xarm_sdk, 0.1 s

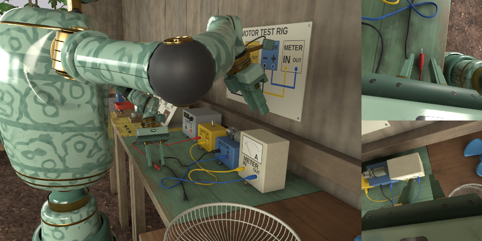R 480 -319 255, 52 -1 -85, -1 -100 0, 34. L 288 -40 21, -3 -54 -84, -100 7 0, 34. Base. Camera 44 -893 406, 35 90 -26, 93 -36 0
right.set_servo_cartesian([480.4, -318.8, 255.5, 179.9, -31.5, -0.7])
right.set_gripper_position(265)
left.set_servo_cartesian([287.6, -40.1, 20.6, -179.8, -33.1, -93.9])
left.set_gripper_position(265)
base.move(0.0, 0.0, 0.0)

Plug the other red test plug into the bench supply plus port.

right.set_servo_cartesian([480.4, -318.8, 255.4, 179.9, -31.5, -0.7])
left.set_servo_cartesian([287.6, -41.2, 18.2, -179.7, -33.1, -93.9])
base.move(0.1, 0.0, 0.0)
